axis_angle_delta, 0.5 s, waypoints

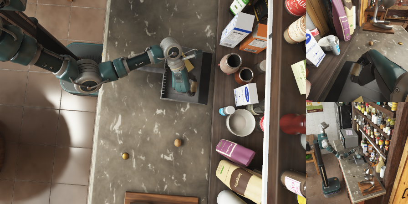R 686 -205 74, 58 -3 -82, -5 -100 0, 25, tips 15 18 124, 15 72 125, 6 45 63, -10 42 56, -22 41 51. Camera 513 -368 1048, 0 9 -100, 100 8 1

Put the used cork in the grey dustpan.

position: 0.5 1.5 -4.7; rotation: 0.16 -0.08 0.98 0.8; gripper: 1.0; thumb: 0.1 1.4 -0.3; index: 0.2 -1.5 -0.3; middle: 0.0 0.0 0.0; ring: 0.0 0.0 0.0; little: 0.0 0.0 0.0
